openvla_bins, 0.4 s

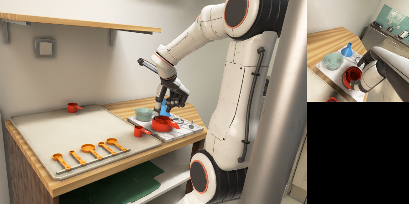R 44 39 1048, -24 88 41, 61 -20 77, 41, tips 21 24 177, 21 110 179, 9 62 106, -14 57 94, -30 56 83. Base. Camera 1328, 9 -95 -30

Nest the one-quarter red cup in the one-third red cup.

69 114 144 134 129 139 77 128 128 128 128 128 128 128 128 128 128 128 128 128 127 129 128 128 128
